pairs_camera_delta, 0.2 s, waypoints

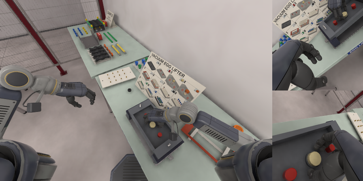R 97 194 593, 1 63 78, -92 -31 26, 50, tips 15 15 124, 24 78 125, 6 82 125, -10 40 63, -22 40 56. L -239 61 486, 0 61 79, -90 33 -26, 38, tips 15 -20 125, 24 -73 125, 6 -74 125, -10 -40 66, -21 -39 60. Base. Head 0 52. Camera 675, 0 -61 -79

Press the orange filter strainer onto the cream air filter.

R: position x=+1 y=-9 z=-9 grip=-1 thumb thumb_x=+0 thumb_y=+0 thumb_z=+0 index index_x=+0 index_y=+0 index_z=+0 middle middle_x=+0 middle_y=-2 middle_z=+0 ring ring_x=+0 ring_y=+0 ring_z=+3 little little_x=+0 little_y=+0 little_z=+1 | L: position x=+0 y=+0 z=+0 grip=+1 thumb thumb_x=+0 thumb_y=+0 thumb_z=+0 index index_x=+0 index_y=-1 index_z=+0 middle middle_x=+0 middle_y=+1 middle_z=+0 ring ring_x=+0 ring_y=+0 ring_z=-1 little little_x=-1 little_y=+0 little_z=+0 | base forward=+0 left=+0 turn_left=+0.0 | head pan=+0.0 tilt=-0.1
